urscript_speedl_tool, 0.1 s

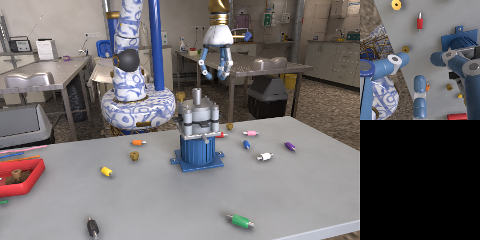R 116 135 744, -1 100 -1, -49 -1 -87, 33, tips 0 -25 146, 21 12 146, -21 12 147. Base. Camera 1160, -1 36 93, 100 3 0

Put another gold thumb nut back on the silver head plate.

speedl(in_tool([0.053, -0.083, 0.156, 0.02, 0.01, -2.11]), a=5)
rq_move(195)
set_thumb([0.000, 0.000, 0.000])
set_index([0.000, 0.000, 0.000])
set_middle([0.000, 0.000, 0.000])
set_base([0.000, 0.000, 0.00])
